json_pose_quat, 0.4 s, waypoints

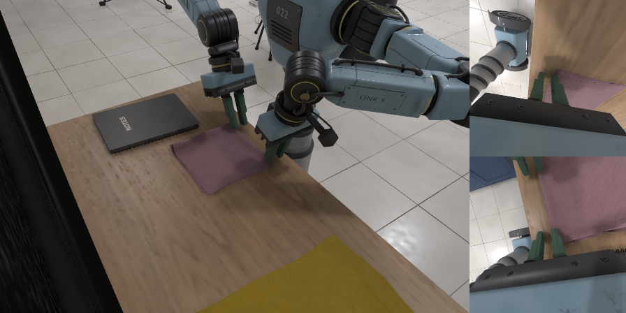R 376 191 23, -1 42 -91, 100 -1 -2, 15. L 374 323 23, -1 -25 -97, 100 0 -1, 15. Camera 801 781 545, -44 -62 -65, -83 56 3
{"right": {"position": [0.376, 0.191, 0.023], "rotation": [0.156, -0.695, -0.687, -0.146], "gripper": 0.015}, "left": {"position": [0.374, 0.323, 0.023], "rotation": [0.088, 0.702, 0.700, -0.093], "gripper": 0.015}}

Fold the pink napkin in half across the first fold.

{"right": {"position": [0.376, 0.192, 0.041], "rotation": [0.155, -0.695, -0.687, -0.148]}, "left": {"position": [0.374, 0.323, 0.040], "rotation": [0.089, 0.702, 0.701, -0.090]}}
